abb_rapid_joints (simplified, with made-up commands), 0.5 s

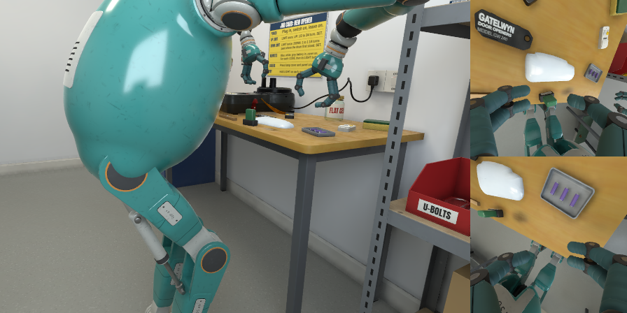R joints 98 77 -71 121 110 -66 132, 406 -126 866, -14 40 -91, 31 -85 -42, 52, tips 0 -35 132, 12 34 133, -12 34 133. L joints -15 133 31 112 140 -46 125, 455 232 916, 9 -41 -91, 16 -89 42, 52, tips 0 35 132, 12 -34 133, -12 -34 133. Torso joints 392. Base. Camera -267 -836 936, 49 83 -26, 87 -50 3
T_ROB_R: MoveAbsJ [98.0,77.3,-71.5,121.2,109.7,-65.7,131.9], v10, fine, tool0;
T_ROB_R: g_MoveTo 52.0;
T_ROB_R: Set_thumb [0.0,-35.0,131.9];
T_ROB_R: Set_index [11.5,34.1,133.2];
T_ROB_R: Set_middle [-11.5,34.0,133.2];
T_ROB_L: MoveAbsJ [-14.8,133.1,31.2,112.0,140.1,-45.9,124.5], v10, fine, tool0;
T_ROB_L: g_MoveTo 51.8;
T_ROB_L: Set_thumb [0.0,35.1,132.3];
T_ROB_L: Set_index [11.5,-33.7,133.0];
T_ROB_L: Set_middle [-11.5,-33.9,133.2];
Set_torso [391.7];
Set_base [0.0,0.0,0.0];

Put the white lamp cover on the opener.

T_ROB_R: MoveAbsJ [101.4,57.6,-75.1,108.6,102.8,-64.2,139.8], v300, fine, tool0;
T_ROB_R: g_MoveTo 52.7;
T_ROB_R: Set_thumb [0.0,-35.4,132.5];
T_ROB_R: Set_index [11.5,34.3,133.3];
T_ROB_R: Set_middle [-11.5,34.1,133.1];
T_ROB_L: MoveAbsJ [-37.0,136.7,40.3,110.4,133.9,-33.6,123.3], v200, fine, tool0;
T_ROB_L: g_MoveTo 52.1;
T_ROB_L: Set_thumb [0.0,35.7,132.4];
T_ROB_L: Set_index [11.5,-34.4,133.2];
T_ROB_L: Set_middle [-11.5,-34.5,133.3];
Set_base [0.1,0.2,0.0];
